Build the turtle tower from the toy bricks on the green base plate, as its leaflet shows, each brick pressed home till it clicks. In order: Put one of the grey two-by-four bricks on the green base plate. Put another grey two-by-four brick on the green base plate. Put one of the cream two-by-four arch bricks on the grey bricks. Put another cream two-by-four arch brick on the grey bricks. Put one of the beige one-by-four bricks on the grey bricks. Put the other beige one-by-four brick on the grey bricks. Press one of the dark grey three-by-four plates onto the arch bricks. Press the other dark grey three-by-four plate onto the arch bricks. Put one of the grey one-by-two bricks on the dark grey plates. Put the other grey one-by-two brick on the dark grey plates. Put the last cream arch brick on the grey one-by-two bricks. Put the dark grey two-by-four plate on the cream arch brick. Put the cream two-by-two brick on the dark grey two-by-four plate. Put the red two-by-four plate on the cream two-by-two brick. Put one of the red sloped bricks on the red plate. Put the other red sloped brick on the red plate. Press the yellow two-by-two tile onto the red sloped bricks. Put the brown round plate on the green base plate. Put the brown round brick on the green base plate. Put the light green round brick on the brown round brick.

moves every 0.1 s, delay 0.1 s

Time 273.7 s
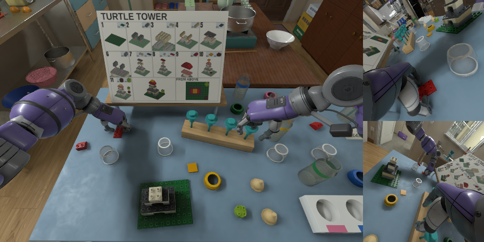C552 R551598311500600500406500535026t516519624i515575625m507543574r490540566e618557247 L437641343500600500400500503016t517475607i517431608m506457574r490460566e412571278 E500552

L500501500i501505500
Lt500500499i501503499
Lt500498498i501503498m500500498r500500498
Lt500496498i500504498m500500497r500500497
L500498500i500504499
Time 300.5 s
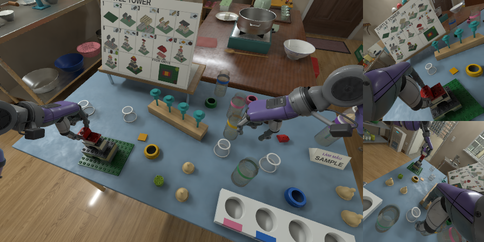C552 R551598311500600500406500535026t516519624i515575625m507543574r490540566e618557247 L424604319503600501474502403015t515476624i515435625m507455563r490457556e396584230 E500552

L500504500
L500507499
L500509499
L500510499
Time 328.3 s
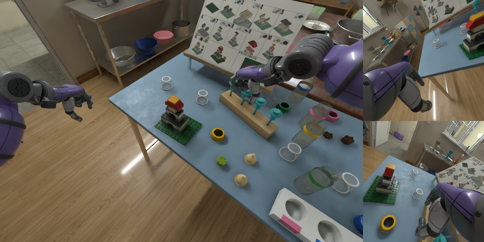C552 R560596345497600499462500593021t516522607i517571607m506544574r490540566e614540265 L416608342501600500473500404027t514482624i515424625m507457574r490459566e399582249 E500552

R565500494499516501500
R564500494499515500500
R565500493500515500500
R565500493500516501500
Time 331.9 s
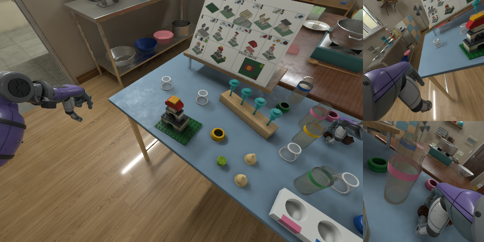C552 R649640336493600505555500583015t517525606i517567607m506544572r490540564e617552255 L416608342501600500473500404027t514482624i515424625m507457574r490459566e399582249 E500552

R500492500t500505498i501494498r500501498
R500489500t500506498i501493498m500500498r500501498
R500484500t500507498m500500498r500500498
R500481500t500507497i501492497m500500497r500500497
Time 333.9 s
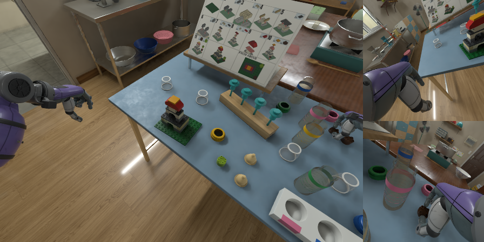C552 R649632336493600505555500583016t517525607i517567608m506545563r490543556e618557247 L416608342501600500473500404027t514482624i515424625m507457574r490459566e399582249 E500552

hold
hold
hold
hold
R500486500
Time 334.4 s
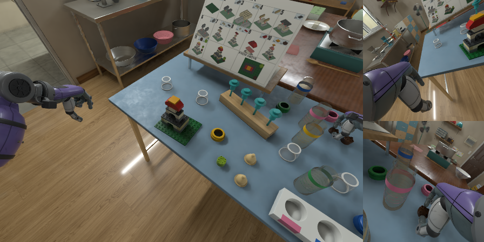C552 R649633336493600505555500583016t517525607i517567608m506545563r490543556e617559246 L416609342501600500473500404027t514482624i515424625m507457574r490459566e399582249 E500552

R500469500
R500452500t500507497i501492497
R496444500501500501500t500506497i501493497
R486442499t500508497i501492497
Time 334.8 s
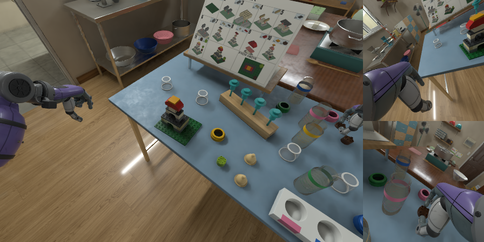C552 R649618336493600506555499583016t517525607i517567608m506545563r490543556e622550242 L416609342501600500473500404027t514482624i515424625m507457574r490459566e399582249 E500552

R473448499t501509496i502490496
R457462498500500501500t500511496i502489495
R445477498t500512495i502488494
R439491498500500501500t500513494i502487493
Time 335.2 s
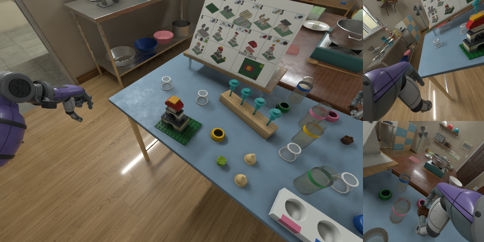C552 R635599336492599507556499583016t517525607i517567608m506545563r490543556e625541237 L416609342501600500473500404027t514482624i515424625m507457574r490459566e399582249 E500552

R436497498t501514494i503486493
R436501498500500501500
R436501497
R436500498501500501500
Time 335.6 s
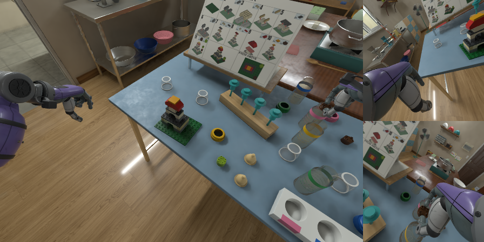C552 R609598335492599507556498583016t517525607i518567608m506545563r490543556e623546240 L416609342501600500473500404027t514482624i515424625m507457574r490459566e399582249 E500552

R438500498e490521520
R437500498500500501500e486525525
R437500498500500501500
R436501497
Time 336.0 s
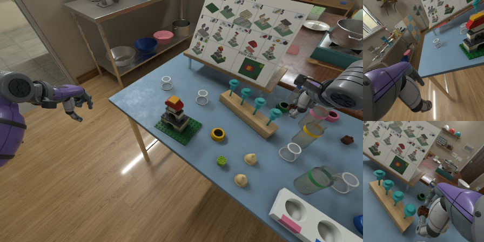C552 R579597334491599509556498583016t517525607i518567608m506545563r490543556e617557250 L416608342500600500473500404027t514482624i515424625m507457574r490459566e399582249 E500552

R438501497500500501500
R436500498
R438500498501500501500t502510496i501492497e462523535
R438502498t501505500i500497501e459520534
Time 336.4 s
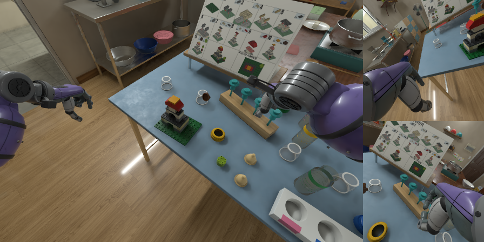C552 R553597333490599510557498582000t518539601i520553602m506545563r490543556e603569264 L416608342500600500473500404027t514482624i515424625m507457574r490459566e399582249 E500552

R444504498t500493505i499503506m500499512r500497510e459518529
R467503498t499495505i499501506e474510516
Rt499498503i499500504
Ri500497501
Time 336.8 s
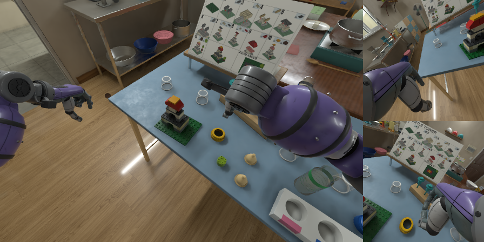C552 R538598332490599510557497582000t518535606i519555608m506543573r490540565e592574272 L416608342501600500473500404027t514482624i515424625m507457574r490459566e399582249 E500552

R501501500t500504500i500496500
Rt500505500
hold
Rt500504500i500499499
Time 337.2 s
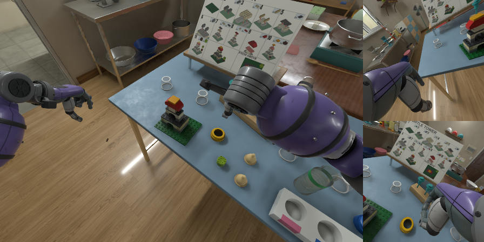C552 R537599332489599510557498582000t517539607i519552609m506544574r490540566e592574272 L416609342501600500473500404027t514482624i515424625m507457574r490459566e399582249 E500552

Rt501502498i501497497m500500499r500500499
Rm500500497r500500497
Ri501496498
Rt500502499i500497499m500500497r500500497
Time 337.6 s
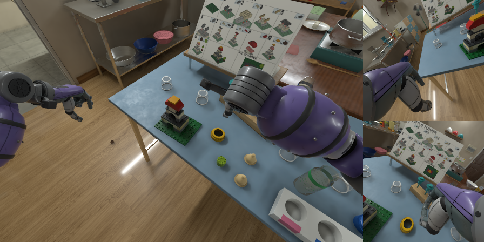C552 R537599332489599510556498582000t518540606i520551607m506544572r490540564e592574272 L416609342501600500473500404027t514482624i515424625m507457574r490459566e399582249 E500552

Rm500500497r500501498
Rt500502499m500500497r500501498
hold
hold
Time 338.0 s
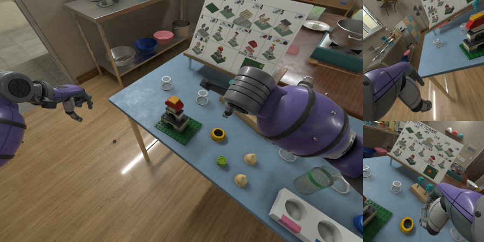C552 R537599332489599510556498583000t518540606i519551608m506544569r490541561e592574272 L416609342501600500473500404027t514482624i515424625m507457574r490459566e399582249 E500552

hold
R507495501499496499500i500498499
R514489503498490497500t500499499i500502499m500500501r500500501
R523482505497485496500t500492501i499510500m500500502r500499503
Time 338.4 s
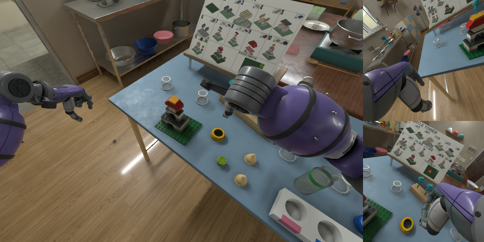C552 R539597333490599509553498585000t518540606i519551608m506544568r490541561e595571271 L416609342501600500473500404027t514482624i515424625m507457574r490459566e399582249 E500552

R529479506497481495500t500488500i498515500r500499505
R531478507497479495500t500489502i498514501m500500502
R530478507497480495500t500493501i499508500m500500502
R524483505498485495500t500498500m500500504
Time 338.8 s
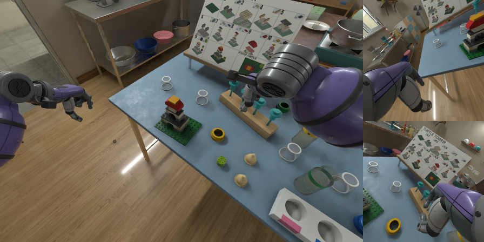C552 R551589335496600502528499596012t518528607i517566608m506544571r490540566e606561266 L416609342501600500473500404027t514482624i515424625m507457574r490459566e399582249 E500552

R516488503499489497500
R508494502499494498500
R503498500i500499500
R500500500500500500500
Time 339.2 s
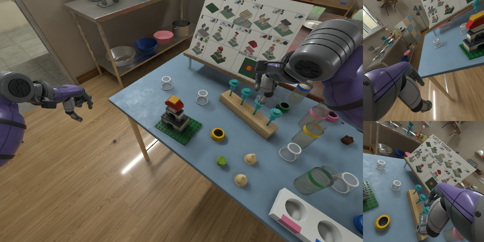C552 R557584336500600500514500599013t518527606i517567608m506544574r490540566e609558264 L416609342501600500473500404027t514482624i515424625m507457574r490459566e399582249 E500552

hold
hold
Rt500498504i499504506
Rt500488514i497516515
Rt500475518i498530517
